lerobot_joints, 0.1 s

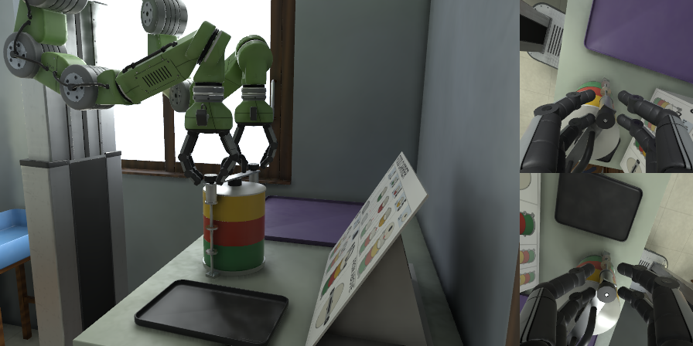R joints -1 -24 78 57 122 145 -80, 467 -191 224, 0 0 -100, -92 -40 0, 29, tips 19 -22 146, 18 22 146, -18 23 146, -18 -23 146. L joints -26 -5 58 61 117 151 -14, 474 8 226, 1 0 -100, 92 40 1, 29, tips 18 22 147, 18 -22 147, -18 -23 147, -18 23 147. Torso joints 837. Base. Camera 878 -874 384, -40 90 -19, 91 40 1
{"right_j1.pos": -1.2, "right_j2.pos": -24.2, "right_j3.pos": 78.0, "right_j4.pos": 57.4, "right_j5.pos": 122.3, "right_j6.pos": 144.8, "right_j7.pos": -79.8, "right_grip.pos": 23, "right_thumb_x.pos": 18.7, "right_thumb_y.pos": -22.3, "right_thumb_z.pos": 146.2, "right_index_x.pos": 18.4, "right_index_y.pos": 22.3, "right_index_z.pos": 146.2, "right_middle_x.pos": -18.4, "right_middle_y.pos": 23.2, "right_middle_z.pos": 146.4, "right_ring_x.pos": -18.4, "right_ring_y.pos": -23.3, "right_ring_z.pos": 146.4, "left_j1.pos": -25.9, "left_j2.pos": -5.2, "left_j3.pos": 58.4, "left_j4.pos": 61.3, "left_j5.pos": 116.7, "left_j6.pos": 151.4, "left_j7.pos": -13.8, "left_grip.pos": 23, "left_thumb_x.pos": 18.1, "left_thumb_y.pos": 22.2, "left_thumb_z.pos": 146.5, "left_index_x.pos": 18.4, "left_index_y.pos": -22.3, "left_index_z.pos": 146.6, "left_middle_x.pos": -18.4, "left_middle_y.pos": -23.1, "left_middle_z.pos": 146.9, "left_ring_x.pos": -18.4, "left_ring_y.pos": 23.1, "left_ring_z.pos": 146.8, "t1.pos": 837.2, "forward.pos": 0.0, "left.pos": 0.0, "turn_left.pos": 0.0}

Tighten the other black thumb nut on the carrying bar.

{"right_j1.pos": -2.0, "right_j2.pos": -24.0, "right_j3.pos": 82.0, "right_j4.pos": 51.1, "right_j5.pos": 125.6, "right_j6.pos": 140.4, "right_j7.pos": -104.6, "right_grip.pos": 16, "right_thumb_x.pos": 18.7, "right_thumb_y.pos": -19.2, "right_thumb_z.pos": 146.2, "right_index_x.pos": 18.4, "right_index_y.pos": 20.3, "right_index_z.pos": 146.2, "right_middle_x.pos": -18.4, "right_middle_y.pos": 20.2, "right_middle_z.pos": 146.4, "right_ring_x.pos": -18.4, "right_ring_y.pos": -20.3, "right_ring_z.pos": 146.4, "left_j1.pos": -26.8, "left_j2.pos": -3.2, "left_j3.pos": 53.1, "left_j4.pos": 66.3, "left_j5.pos": 111.9, "left_j6.pos": 157.6, "left_j7.pos": 10.9, "left_grip.pos": 17, "left_thumb_x.pos": 18.1, "left_thumb_y.pos": 21.3, "left_thumb_z.pos": 145.5, "left_index_x.pos": 18.4, "left_index_y.pos": -20.3, "left_index_z.pos": 145.6, "left_middle_x.pos": -18.4, "left_middle_y.pos": -20.1, "left_middle_z.pos": 145.9, "left_ring_x.pos": -18.4, "left_ring_y.pos": 20.1, "left_ring_z.pos": 145.8, "t1.pos": 837.2, "forward.pos": 0.0, "left.pos": 0.0, "turn_left.pos": 0.0}
